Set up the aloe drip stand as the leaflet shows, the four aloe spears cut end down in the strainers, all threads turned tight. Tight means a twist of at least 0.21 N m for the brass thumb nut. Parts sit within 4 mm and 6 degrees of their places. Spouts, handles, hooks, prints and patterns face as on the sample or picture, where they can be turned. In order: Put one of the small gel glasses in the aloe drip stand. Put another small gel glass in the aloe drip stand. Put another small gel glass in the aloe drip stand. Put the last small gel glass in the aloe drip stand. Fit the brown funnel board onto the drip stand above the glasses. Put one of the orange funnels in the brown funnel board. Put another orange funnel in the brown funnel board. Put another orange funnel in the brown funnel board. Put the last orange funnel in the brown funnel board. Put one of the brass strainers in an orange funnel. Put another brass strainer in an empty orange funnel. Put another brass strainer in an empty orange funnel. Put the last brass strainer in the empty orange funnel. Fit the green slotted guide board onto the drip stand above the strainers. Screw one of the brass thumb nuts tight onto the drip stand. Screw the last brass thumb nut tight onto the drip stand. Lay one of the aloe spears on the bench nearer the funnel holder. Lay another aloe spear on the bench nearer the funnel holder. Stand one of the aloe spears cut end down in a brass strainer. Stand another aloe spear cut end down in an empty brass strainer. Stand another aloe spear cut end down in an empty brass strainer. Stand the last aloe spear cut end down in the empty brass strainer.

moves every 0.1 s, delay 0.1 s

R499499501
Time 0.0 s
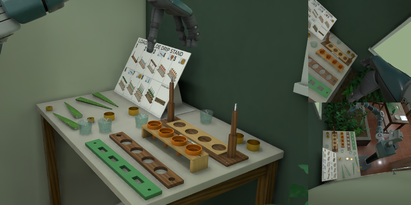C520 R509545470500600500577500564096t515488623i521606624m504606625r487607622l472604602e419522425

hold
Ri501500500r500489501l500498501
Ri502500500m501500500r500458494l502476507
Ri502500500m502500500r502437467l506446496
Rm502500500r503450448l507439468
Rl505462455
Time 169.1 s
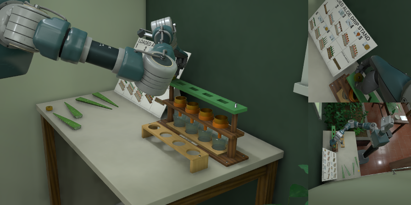C520 R517598586500600500552500586020t510525624i525558625m508562625r490542556l478542551e499567484

Rt513524493i497489496m498487494
Rt505509499i499496499m499495499
R499498500t500499500i500501500m500501500
R499497500t500499500i500502500
R499493500t501499500i500502500m501502500
R497489500t501499500i500502500m500502500
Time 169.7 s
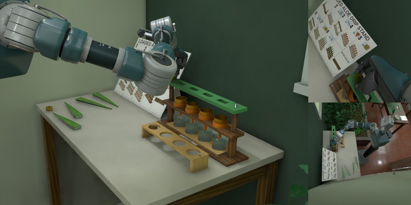C520 R517598586500600500552500585024t509522624i525560625m508564626r490542556l478542551e499567484

R488488502500498500500t502496500i500507500m500506500r500499502l500499501
R477491505499495500500t503492500i499514500m499511499r500497503
R464500509500492500500t504492500i499516500m499512499r500498506l501498505
R454510511500489500500t503496500i499511500l500499504
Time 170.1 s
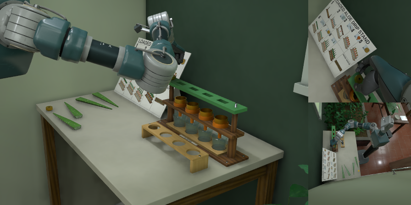C520 R513593587500600500549500587035t511518624i525567625m508570626r490541557l478541552e499566485

R449515511500488500500t502500500r500500503l501498504e495509509
R448515512500487500500r500500502l501498503
R448515512500487500500t501501500r500500502l501499503
R447515512500488500500r500500502
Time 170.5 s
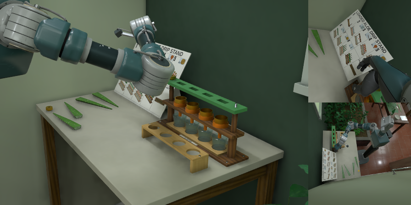C520 R492599592500600500533500594048t514515624i524578625m507578625r490540562l479538557e497569489

R447514512500488500500r500500502
R448514512500487500500r500500502l500501501
R448515512500487500500
R448515512500488500500
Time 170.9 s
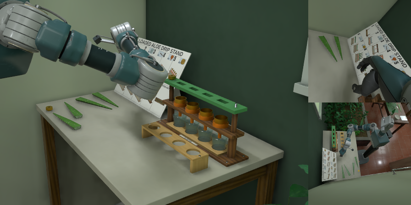C520 R469605598500600500515500599048t515515624i524578625m507578625r490540565l479539559e493575497

R448515512500488500500e487508522
R448515512500487501500
R448514512500487501500
R448514512500487500500
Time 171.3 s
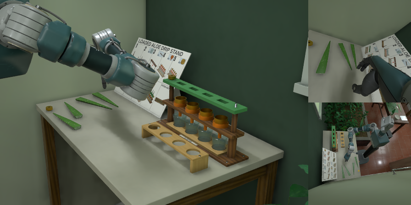C520 R447612603500600500496500600048t515515624i524578625m507578625r490540566l479539559e487579507

R448515512500488500500
R448515512500488500500
R448515512500487500500
R448515512500487500500
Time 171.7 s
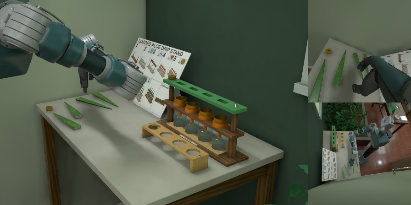C520 R425618609500600500477500597048t515515624i524578625m507578625r490540566l479539559e477583518

R448515512500488500500e475501525
R448514512501488500500e479491528
R450514512501488500500e477490527
R453515511500488500500
